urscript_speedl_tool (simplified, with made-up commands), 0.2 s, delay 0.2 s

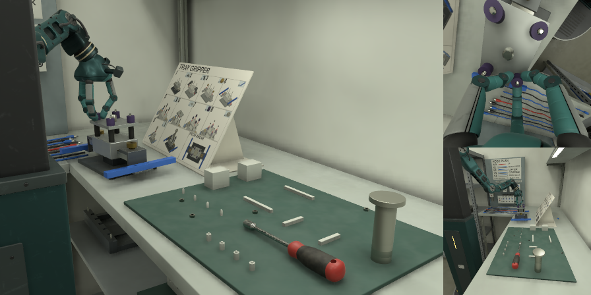R -342 215 1165, 0 100 1, -87 0 -50, 15, tips 0 -16 152, 14 8 152, -13 8 152. Base. Camera 361, 0 26 97, 100 0 0

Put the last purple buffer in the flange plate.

speedl(in_tool([0.000, 0.000, 0.000, 0.00, 0.00, 0.00]), a=5)
rq_move(255)
set_thumb([0.000, 0.000, 0.000])
set_index([0.000, 0.000, 0.000])
set_middle([-0.005, 0.000, -0.002])
set_base([0.000, 0.000, 0.00])
